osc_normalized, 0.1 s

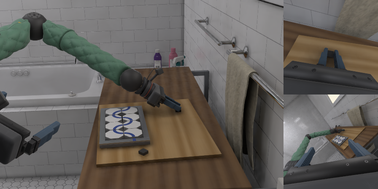R 629 -49 1151, 8 99 -10, 91 -11 -41, 110. L 825 664 873, 82 18 -55, 21 -98 0, 21. Base. Camera 970 -573 1404, -21 91 -36, 98 21 -4

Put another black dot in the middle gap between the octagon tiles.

[0.000, 0.000, 0.000, 0.000, 0.000, 0.000, -1.00, 0.000, 0.000, 0.031, 0.000, 0.000, 0.000, 0.77, 0.000, 0.000, 0.000]
